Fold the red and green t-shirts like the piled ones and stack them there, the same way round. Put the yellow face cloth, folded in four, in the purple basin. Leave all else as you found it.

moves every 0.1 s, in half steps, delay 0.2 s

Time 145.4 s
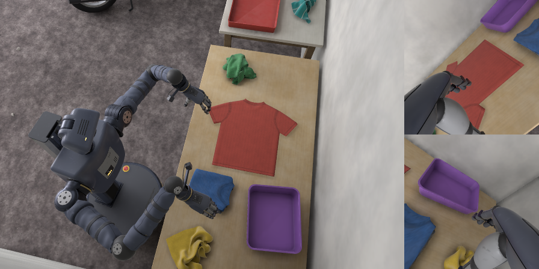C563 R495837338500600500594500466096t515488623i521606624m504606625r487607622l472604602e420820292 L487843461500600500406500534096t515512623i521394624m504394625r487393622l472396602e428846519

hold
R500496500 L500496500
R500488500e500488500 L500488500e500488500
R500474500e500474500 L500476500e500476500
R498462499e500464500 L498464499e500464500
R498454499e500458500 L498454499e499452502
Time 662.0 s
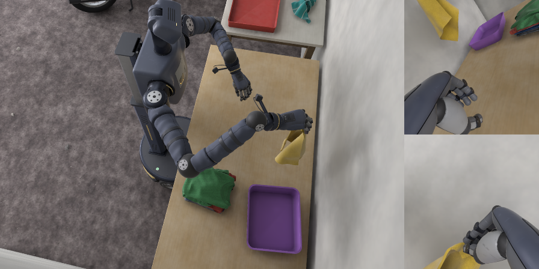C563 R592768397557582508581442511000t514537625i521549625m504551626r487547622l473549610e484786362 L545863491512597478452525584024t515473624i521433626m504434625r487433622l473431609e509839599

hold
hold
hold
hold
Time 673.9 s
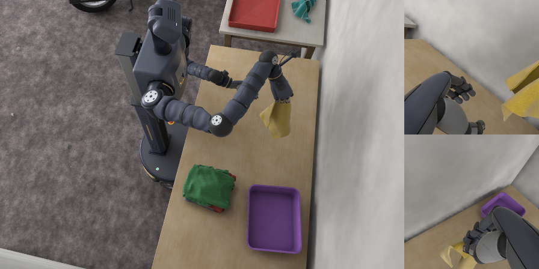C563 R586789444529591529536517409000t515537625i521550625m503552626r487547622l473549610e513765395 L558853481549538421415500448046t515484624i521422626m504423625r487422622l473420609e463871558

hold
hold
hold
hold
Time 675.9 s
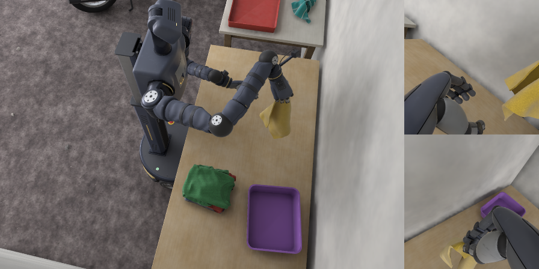C563 R586789444529591529536517409000t515537625i521550625m503552626r487547622l473549610e513765395 L558853481549538421415500448046t515484624i521422626m504423625r487422622l473420609e463871558

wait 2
L505496499498498499500t500495500i500505500m500505500r500505500l500505500e509500501
L515494497495498497500e520502502
L525492494493496496500i500502500m500501500e532502505
L533488491491496495500t501486498i500507499m500502500e544500505
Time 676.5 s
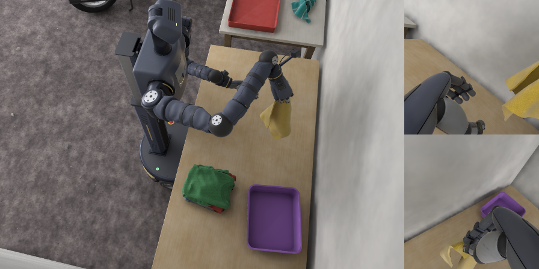C563 R586789444529591529536517409000t515537625i521550625m503552626r487547622l473549610e513765395 L558853481549537421415500447044t515483624i521423626m504424625r487423622l473421609e463871558

L539486488491496492500t500497499i500503499m500501500e549498503
L543486486489496491500t501491498i500506499m500504499e554498499
L542486483490496494500t499507501i500497500m500500501e555496497
L542488483491496495500m500499500e557494498
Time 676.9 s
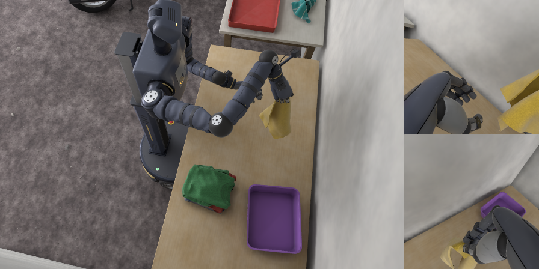C563 R586789444529591529536517409000t515537625i521550625m503552626r487547622l473549610e513765395 L565851479553530420417500445028t516472623i521431625m504428625r487427622l472425609e472871559

L542490480493498496500i500496501e555492497
L539490477495500497500e548492489
L538490471495500497500e547492483
L534492466496500495500e550490486
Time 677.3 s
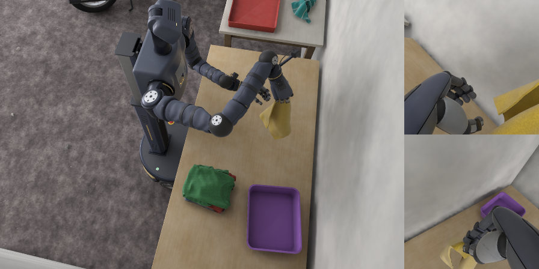C563 R586789444529591529536517409000t515537625i521550625m503552626r487547622l473549610e513765395 L575848475556522420418500443035t515478624i521428625m504428625r487427622l472425609e484870558

L531494467498500496500e551486488
L524496470498500499500e547486491
L519498476e532490489
L512498484e516496489
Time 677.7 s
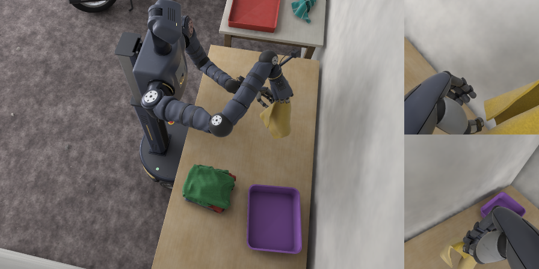C563 R586789444529591529536517409000t515537625i521550625m503552626r487547622l473549610e513765395 L582846468556518419418500443036t515479624i521427626m504427625r487427622l472425609e495868555

L505498491
hold
hold
L500500500498500499500
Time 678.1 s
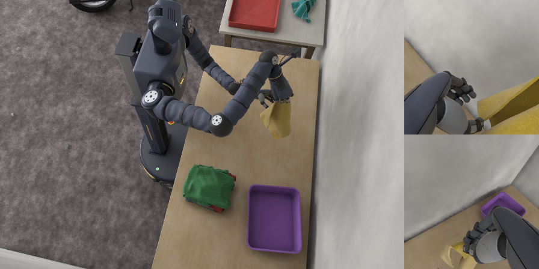C563 R587789444528591529536517409000t515537625i521550625m503552626r487547622l473549610e513765395 L585845464556518419418500443036t515479624i521427626m504427625r487427622l472425609e499867552

hold
L498500499
hold
hold
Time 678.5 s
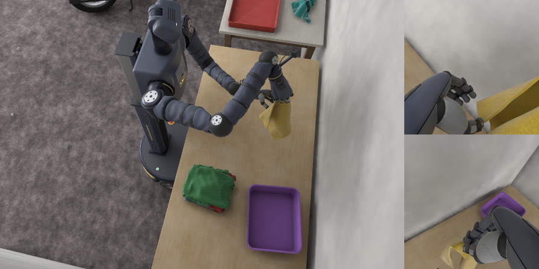C563 R586789444529591529536517409000t515537625i521550625m503552626r487547622l473549610e513765395 L585846464556517419418500443036t515479624i521427626m504427625r487427622l472425609e499867552

hold
hold
hold
hold
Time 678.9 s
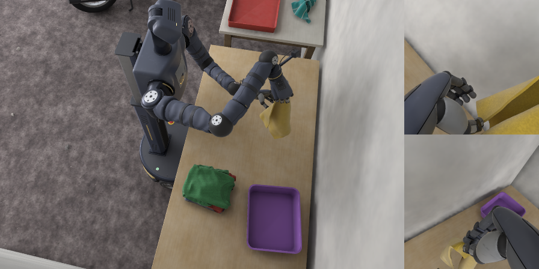C563 R586789444529591529536517409000t515537625i521550625m503552626r487547622l473549610e513765395 L585846464556517419418500443036t515479624i521427626m504427625r487427622l472425609e499867552

hold
hold
hold
hold
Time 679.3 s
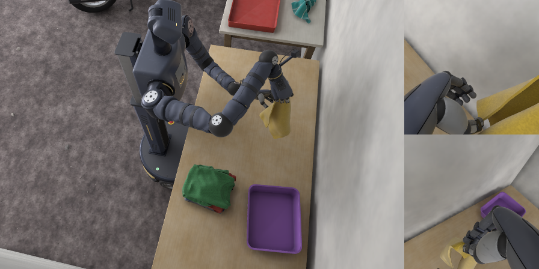C563 R586789444529591529536517409000t515537625i521550625m503552626r487547622l473549610e513765395 L585846464556517419418500443036t515479624i521427626m504427625r487427622l472425609e499867552

hold
hold
hold
L501500494
L503502488
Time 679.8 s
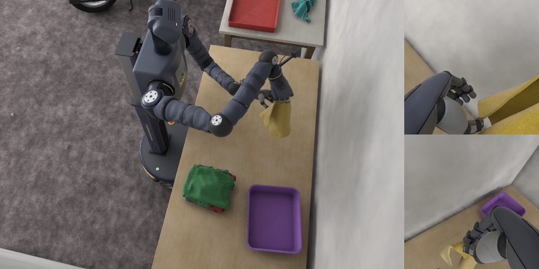C563 R586789444528591529536517409000t515537625i521550625m503552626r487547622l473549610e513765395 L585846464556517419418500443036t515479624i521427626m504427625r487427622l472425609e499867552

L506502482
L508504482
L511504481
L511504481
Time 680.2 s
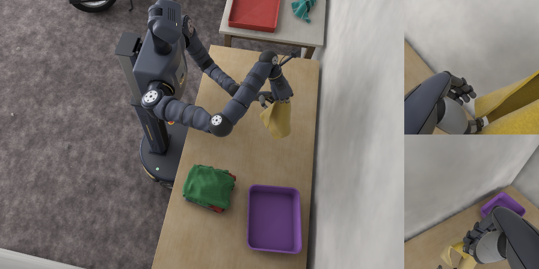C563 R586789444529591529536517409000t515537625i521550625m503552626r487547622l473549610e513765395 L586846461556517419418500443036t515479624i521427626m504427625r487427622l472425609e500867550

L512502484
L512502484
L512502488
L509504493
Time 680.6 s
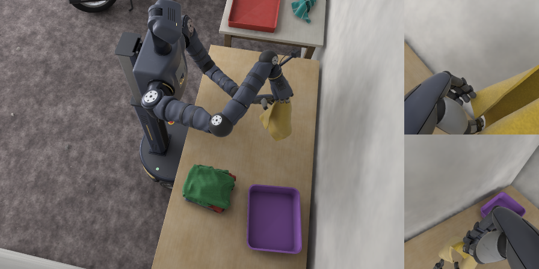C563 R586789444529591529536517409000t515537625i521550625m503552626r487547622l473549610e513765395 L589847457556517419418500443036t515479624i521427626m504427625r487427622l472425609e501866545

L505502496
L501500498e508496502
hold
hold
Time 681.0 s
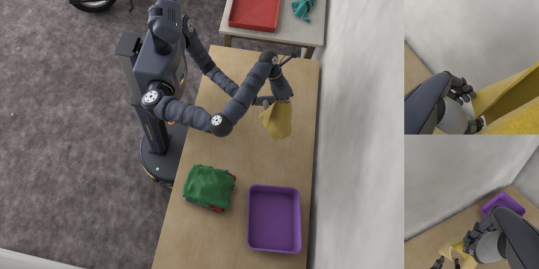C563 R586789444529591529536517409000t515537625i521550625m503552626r487547622l473549610e513765395 L590847455556517419418500443036t515479624i521427626m504427625r487427622l472425609e502866543

hold
hold
hold
hold
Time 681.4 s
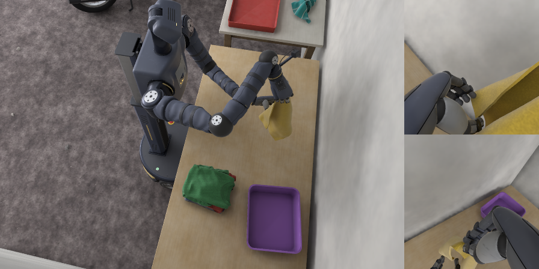C563 R586789444528591529536517409000t515537625i521550625m503552626r487547622l473549610e514765395 L590847455556517419418500443036t515479624i521427626m504427625r487427622l472425609e503865544

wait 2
L498496499t500504500i500496500m500496500r500496500l500496500
L498494499t500510500i500490500m500490500r500490500l500491500
L499492497i500491500l500491500
L499492497
L499494497
L501496498
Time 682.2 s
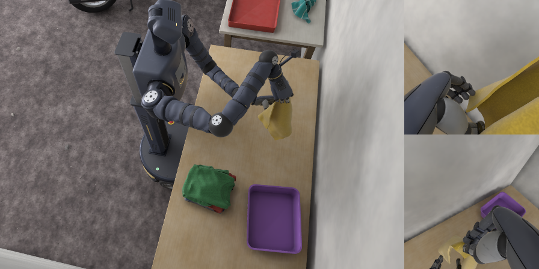C563 R586789444529591529536517409000t515537625i521550625m503552626r487547622l473549610e513765395 L590846455556517419418500443052t514486624i521419626m504419625r487419622l472417609e503865544

L502498497
L502500497
L502502497
hold
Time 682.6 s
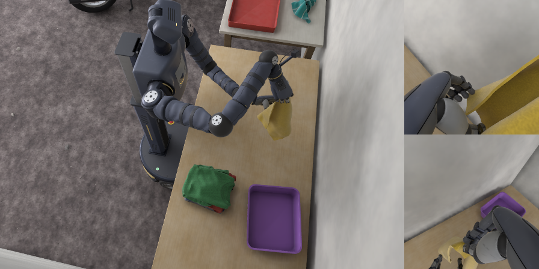C563 R586789444529591529536517409000t515537625i521550625m503552626r487547622l473549610e513765395 L590845454556517419418500443056t514489624i521418626m504417625r487417622l472416609e504865543

L501500498
hold
hold
hold
hold
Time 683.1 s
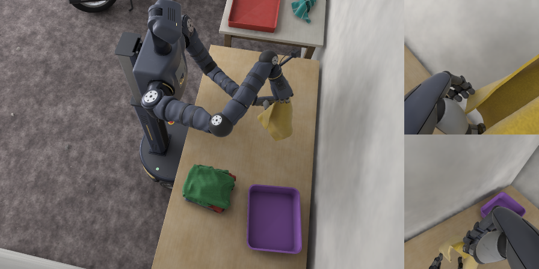C563 R586789444529591529536517409000t515537625i521550625m503552626r487547622l473549610e513765395 L591846454556517419418500443056t514489624i521418626m504417625r487417622l472416609e504865542

hold
hold
hold
hold
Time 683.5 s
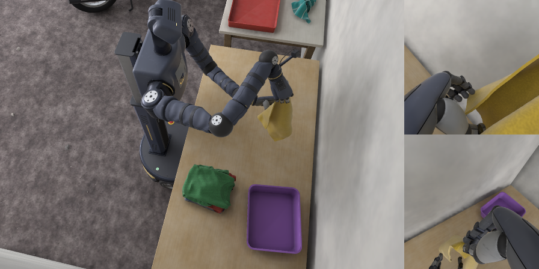C563 R586789444528591529536517409000t515537625i521550625m503552626r487547622l473549610e513765395 L591845454556517419418500443056t514489624i521418626m504417625r487417622l472416609e504865542

hold
L503500502t501493500i500505500m500505500r500505500l500504500
L506500501
L508500502i500505500r500505500l500504500
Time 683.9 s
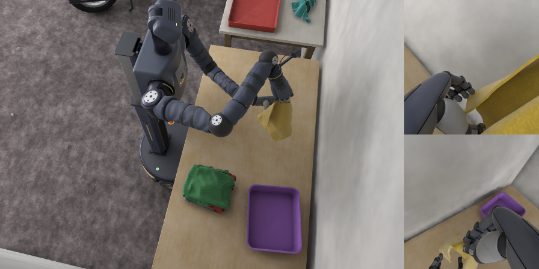C563 R586789444528591529536517409000t515537625i521550625m503552626r487547622l473549610e513765395 L591846454556517419418500443056t514488624i521418626m504418625r487418622l472416609e504865542

L508500502t500496500i500506500m500505500r500505500l500504500
L508500502t500497500r500505500l500504500
L509500501t500497500i500506500m500504500r500506500l500504500
L509500501t500496500i500506500m500504500r500506500l500504500
